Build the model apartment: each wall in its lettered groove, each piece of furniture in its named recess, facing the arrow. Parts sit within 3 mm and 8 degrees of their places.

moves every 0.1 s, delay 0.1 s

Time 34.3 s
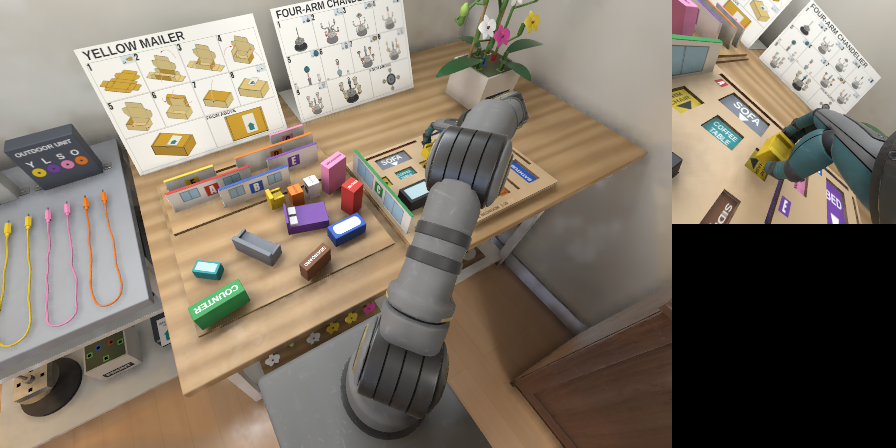C553 R559641413487599504452490587028t513519605i518560605m504560605e539573328

hold
hold
hold
Rt502514497m499496499
hold
R499500500
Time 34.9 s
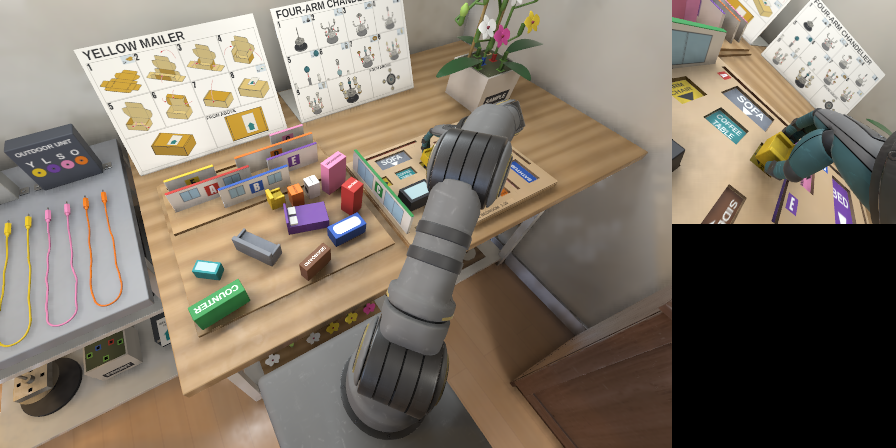C553 R560643413488599504452490587028t513519605i518560605m504560605e540574328

hold
hold
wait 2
R499501499501498500500
R499502499501497500500
R499504499
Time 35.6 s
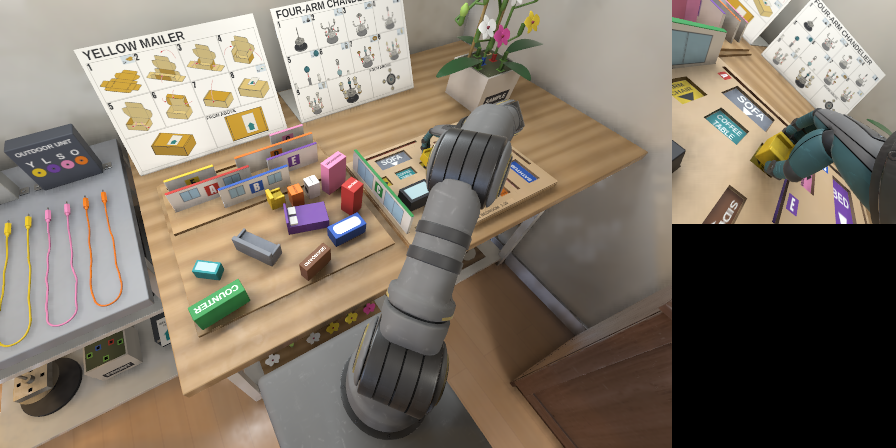C553 R559644413488599504452490587028t513519605i518560605m503560605e540574328

R500504499
R501503499
R502501499499500499500
R500502500499500496500
R498504501498500493500
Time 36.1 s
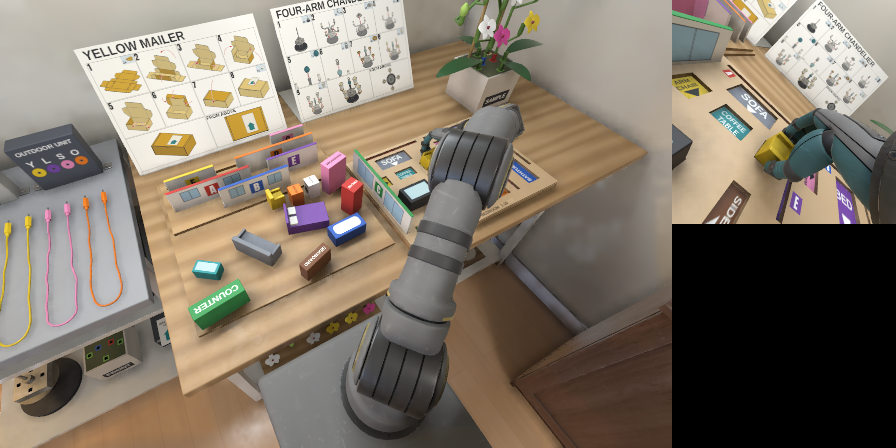C553 R560645413488599505450490586028t513519605i518560605m503560605e541574329

R497505501497500491500
R497505502497500491500
R497503501498500493500t500514497
hold
R499500500499500499500
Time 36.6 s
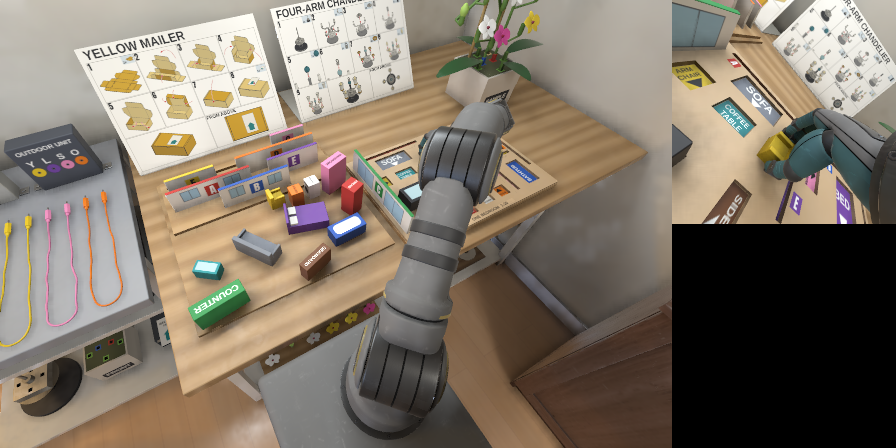C553 R559647413498600501449498586028t513519605i518560605m503560605e537573329

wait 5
R500501500
hold
hold
Rt500509498i500494499m500497500
Rt500502500i500499500m500499500
R500500500t500499500i500501500m500501500
Rt500499500i500501500m500502500
Rt500498500i500502500m500502500
Rt500498500i500502500m500503500
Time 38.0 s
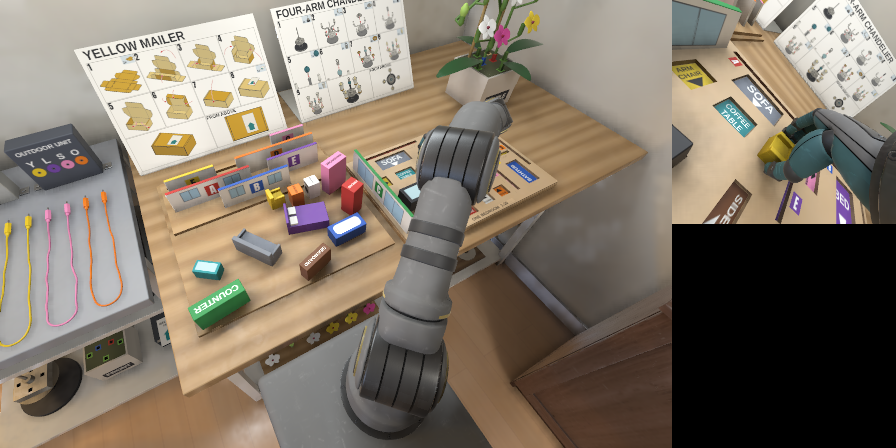C553 R559647413500600500449500586032t512517605i518562606m503562606e537573329

Rt500495500i500505500m500504500
Ri500503500
Rm501502500
R499497500
R499489500
R498479499t501500500
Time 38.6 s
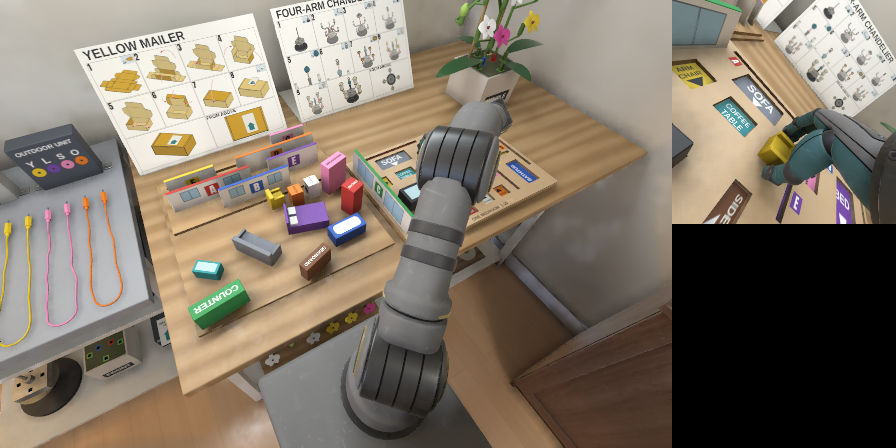C553 R559647413500600500449500586041t512513605i518566606m503566606e537573329

R494466497500498500500
R488460493500497500500t500498500i500503500m500502500
R481459487500494500500t500498500
R473464481500493500500
R465471476500491500500
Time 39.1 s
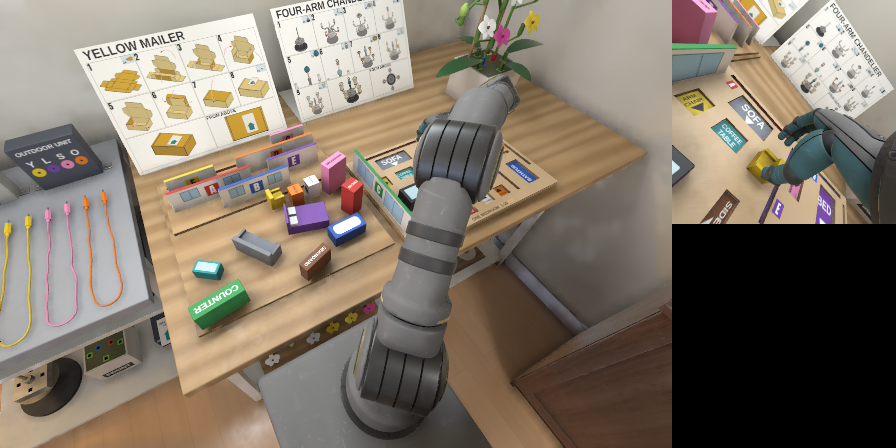C553 R555633411500600500446500584043t513511605i518568606m503567606e534567325

R458478472500491500500
R454486469499490500500
R451492467499490500500
R450496467499489500500
R449499466499490501500
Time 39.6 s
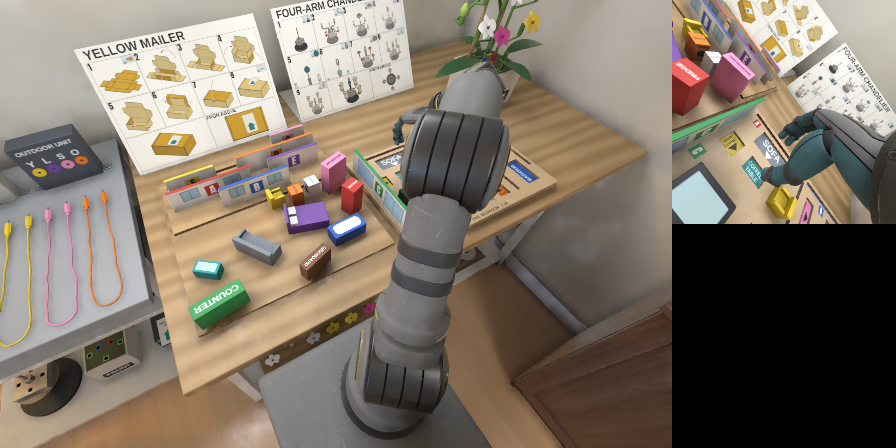C553 R540624400500600501436500577045t513511605i518568606m503568606e526556311

R450501466499490501500
R451502467499490500500
R455503470500492500500
R461505474500494500500
R473508481
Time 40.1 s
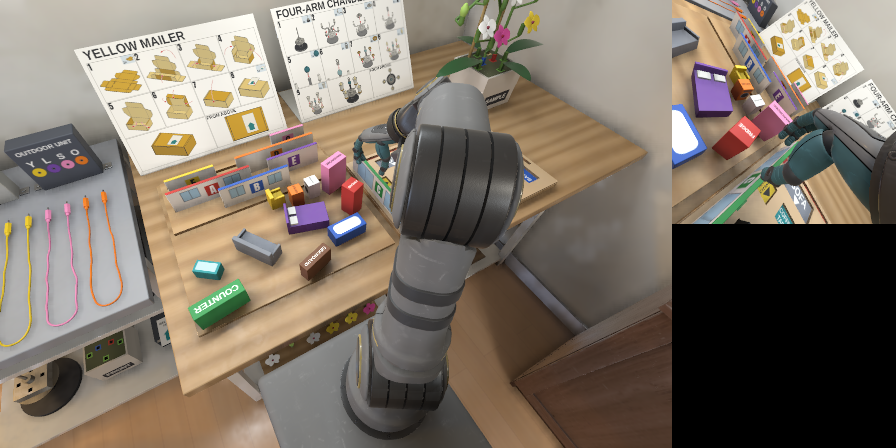C553 R515624383500600501424500565045t513511605i518568606m503568606e521550297

R484509489
R493506496
hold
hold
hold
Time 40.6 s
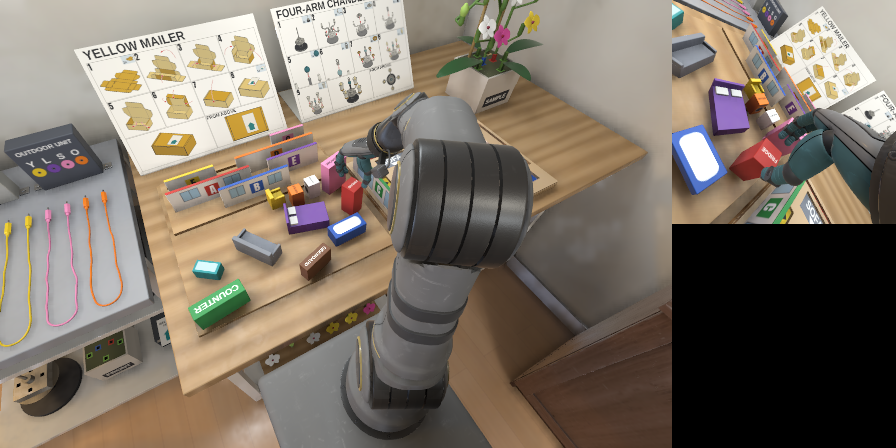C553 R508627378500600500423500563045t513511605i518568606m503568606e520549293

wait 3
R500499501
hold
hold
R500500501
hold
hold
R500504500
R499511499
R499518499
R499522499t500502500i500499500m500498500
